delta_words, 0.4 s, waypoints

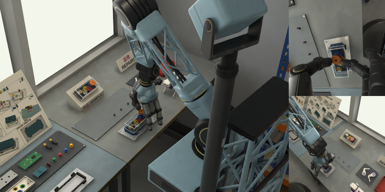R 5 1367 1571, -9 99 6, 64 10 -76, 22, tips 0 -25 159, 30 95 176, 0 20 160, -30 95 176. Camera 2237, 1 63 78, 100 -1 0

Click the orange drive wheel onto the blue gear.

R down 3 tipaway 0 close 15t500510495i500500500m500487493r500500500
